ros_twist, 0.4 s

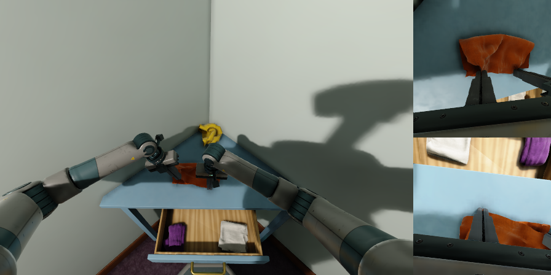R 510 -15 813, 0 5 -100, 5 100 5, 2. L 540 134 858, 3 -34 -94, 8 -94 34, 2. Base. Head 0 49. Camera 134 1 1596, 66 0 -75, 0 -100 0

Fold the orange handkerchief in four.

right_twist: {linear: {x: 0.003, y: -0.002, z: 0.011}, angular: {x: 0.05, y: 0.00, z: 0.00}}
right_gripper: {position: 0.000}
left_twist: {linear: {x: 0.000, y: 0.000, z: 0.000}, angular: {x: 0.00, y: 0.00, z: 0.00}}
left_gripper: {position: 0.001}
cmd_vel: {linear: {x: 0.000, y: 0.000}, angular: {z: 0.000}}
head: {pan: 0.00, tilt: 0.00}
